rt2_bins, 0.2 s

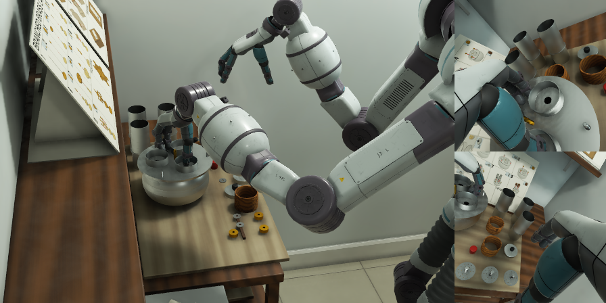R 614 -323 263, 0 0 -100, 100 0 0, 119, tips 21 -14 152, 30 130 154, 6 130 155. L 792 -47 147, 2 2 -100, -75 66 0, 75, tips 22 -10 153, 33 -107 154, 9 -103 154. Base. Camera 452 1608 1174, 10 -85 -52, -99 -12 1

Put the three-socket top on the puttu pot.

0 128 128 128 128 128 128 0 128 128 128 128 128 128 128 128 128 128 128 128 128 128 128 152 129 114 127 128 134 128 128 135 127 128 128 128
